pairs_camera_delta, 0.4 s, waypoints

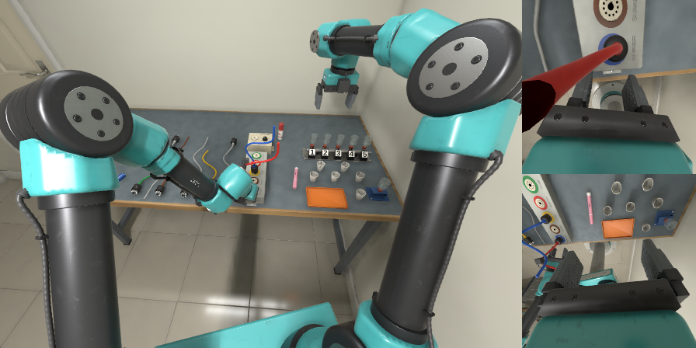R 242 -237 700, 0 69 72, 100 -3 3, 94. L -51 80 790, 13 32 94, 95 22 -21, 48. Camera 1502, 0 -69 -72

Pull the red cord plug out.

L: position x=+1 y=-2 z=+2 rotation rx=+0.2 ry=+0.5 rz=+0.0
